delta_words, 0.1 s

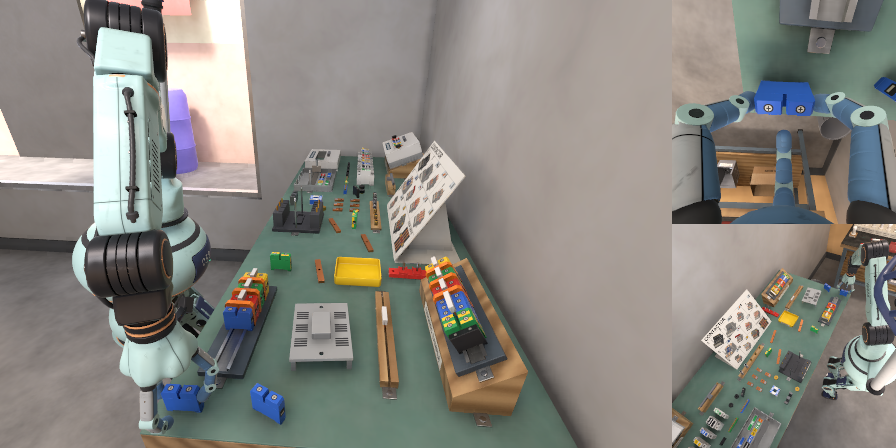R -237 466 328, 0 100 0, 86 0 -51, 52, tips 0 -38 146, 30 21 146, -24 14 144. Base. Camera 1328, 1 44 90, 100 -1 0

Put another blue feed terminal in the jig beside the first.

R right 0 close 22t500515496i485485494m509495497 B500500500
